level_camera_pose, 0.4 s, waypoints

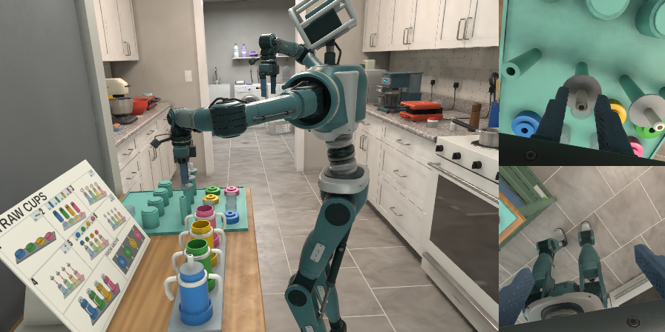R 79 151 1527, 0 100 0, 39 0 92, 110. L -232 387 1105, 0 100 0, -10 0 100, 30. Base. Camera 522, -1 30 95, 100 3 0
R520538632500600500539500592110 L442597526500600500490500600030 B500500500

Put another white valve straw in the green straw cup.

L442598526
